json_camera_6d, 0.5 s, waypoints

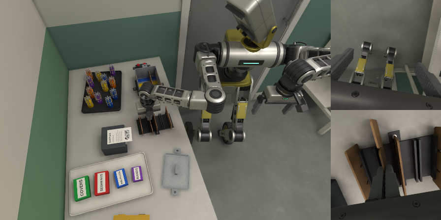R -84 39 1047, -2 58 81, 96 -21 17, 2. L 403 4 783, -1 58 82, -100 0 -1, 110. Base. Camera 934, 1 -58 -81
{"right": {"position": [-0.084, 0.039, 1.047], "rotation": [-0.269, -0.784, 0.560, 0.963, -0.209, 0.170], "gripper": 0.002}, "left": {"position": [0.403, 0.004, 0.783], "rotation": [0.004, 0.815, -0.579, -1.000, -0.005, -0.014], "gripper": 0.110}, "base": [0.000, 0.000, 0.000]}

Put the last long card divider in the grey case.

{"right": {"position": [-0.084, 0.032, 1.038], "rotation": [-0.269, -0.784, 0.560, 0.963, -0.207, 0.172], "gripper": 0.000}, "left": {"position": [0.403, 0.003, 0.783], "rotation": [0.004, 0.815, -0.579, -1.000, -0.005, -0.014], "gripper": 0.110}, "base": [0.000, 0.000, 0.000]}
